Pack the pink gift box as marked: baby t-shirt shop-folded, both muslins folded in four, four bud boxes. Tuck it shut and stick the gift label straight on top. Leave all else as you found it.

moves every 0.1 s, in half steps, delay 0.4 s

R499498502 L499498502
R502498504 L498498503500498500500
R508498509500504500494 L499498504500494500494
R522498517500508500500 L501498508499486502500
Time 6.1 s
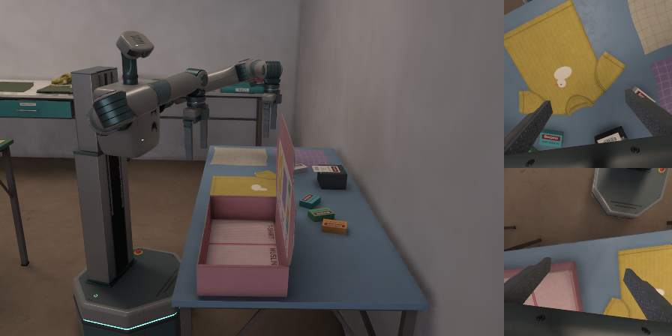C520 R457635640500600500526500597128e404580574 L526636720500600500526500597128e498580800

R539500528500512500494 L503500512499478502494
R555500537500518500500 L505500516499468502500
R568502545500522500493 L507502518499462502494
R573502549500524500500 L507502518498456503500
R576504549500524500494e573486549 L508502519498454503493
R574504548500524500500e569484551 L508504519499454504500
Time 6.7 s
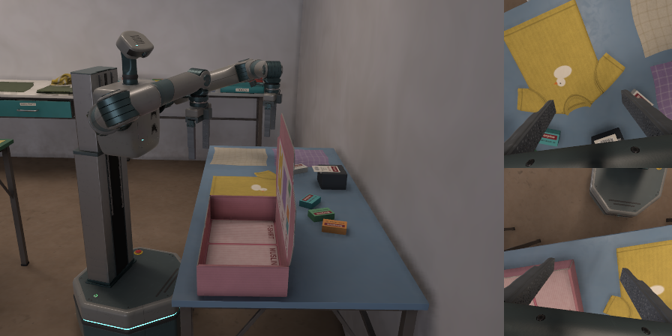C520 R460635641500600501529500596116e408580576 L526636721500600500520500598116e498580801

R576506546500524500494 L507506518500454503494
R575508543500526500500 L506506515500454503500
R575510540501526498494 L507508513499454502494
R573510539501526498500 L509508512498456503500
R572512538501524498494 L509510512498456503494
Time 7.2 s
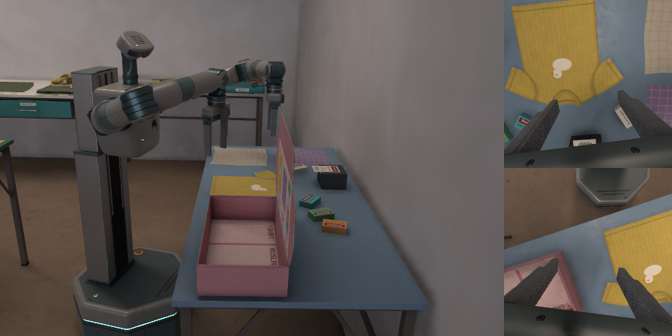C520 R475636651499600501545500590103e422577585 L528637725498600498490501599103e497581804

R570514537500524500500 L509510512498454503500e499502507
R571514535500524500493 L508512509498454503494
R571514532500526500500 L507512508498454503500
R570514531501526498494 L508514506500454503493
R568518530501526498500e546510551 L509514505500454503500
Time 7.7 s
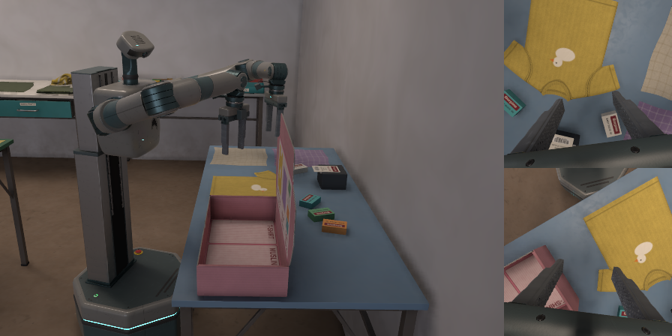C520 R491638659498600501560500580085e435576595 L530639727496600497458501591085e497582806

R568518527501524498493e545510553 L508514503500454503493
R566520526500528500500e544512554 L506516502498454503500
R567522524501532498492e544516554 L507520501496456502492
R566528523501536498500 L508526499496456502500
R565536520503540500493 L508536499497454500493
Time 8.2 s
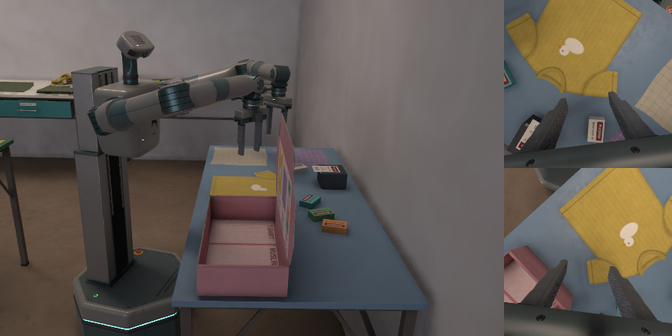C520 R506642666498600502574500568072e445577606 L532642729495600495431501572072e497582808

R564546519503544500500 L510546497497454500500
R562554518503546500492 L510554497497454500492
R562564515501546498500 L511562496496454502500
R562568515501546498494 L511568496494454501494e506530505
R559568513501544498500 L511570496496458502500
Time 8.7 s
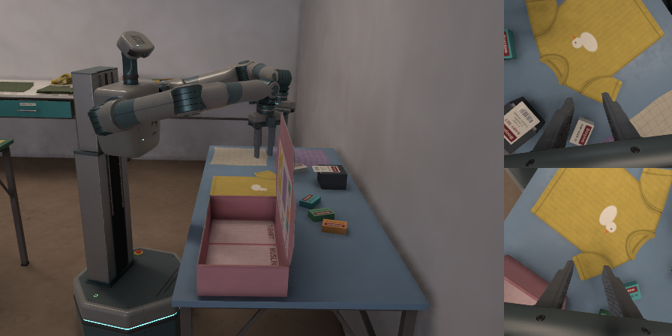C520 R520647671498600503587500549050e454580617 L535647729496600491411500546050e497584810

R553564510503540500500 L511564496497462500500
R542554507501532498500 L508552496497468500500
R529540505501522498500 L505538496498476499500
R516522502501514498500 L503522500498486499500
R504508501501506498497 L498510499498494499497
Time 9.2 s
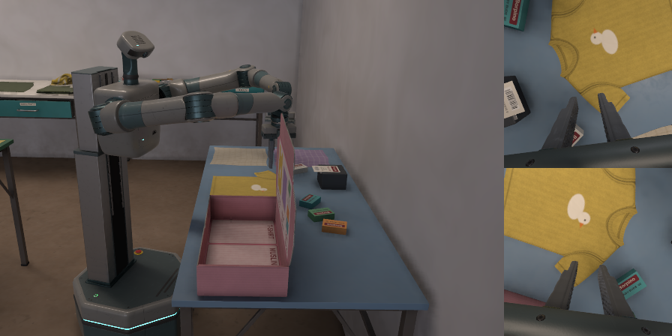C520 R533660675498600506598501518036e461589626 L537660728498599488401500515036e498589812

R500502500501502498497 L498502499500498500497
R498498499
L498498499500500500500
hold
hold
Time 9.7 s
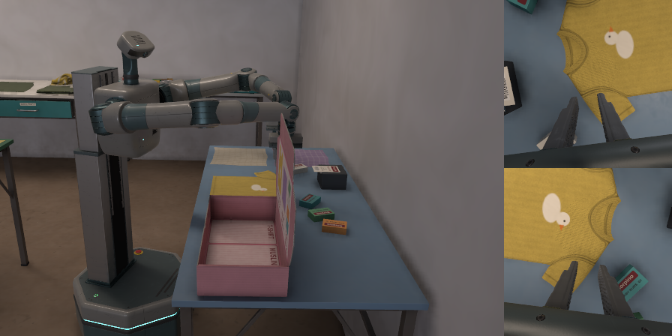C520 R540668676499600507600501502033e464594631 L539668728500599486400500499033e499593812

hold
hold
hold
R496496499 L496496499
R494496498 L494494498
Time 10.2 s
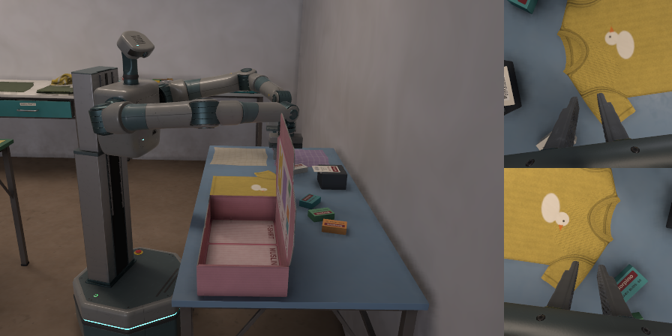C520 R540668676500600507600500502033e464594631 L539669728500599486400500498033e499593812

hold
L496496499
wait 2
R497504500 L498506499
R497514500 L498514499
R497532500 L498532496
R499550502 L498548496
R499566502 L499566494
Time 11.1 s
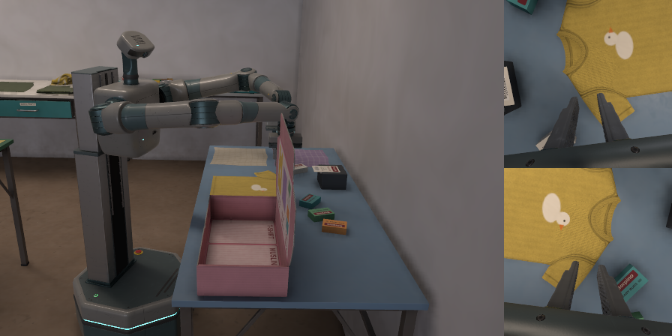C520 R539668676500600507600500502033e464594630 L539668728500599486400500498033e498593812

R499576502 L499576494
R499576502 L499578494
R499570502 L498570493e508536483
R497554500 L498552493
R497536500 L498534496
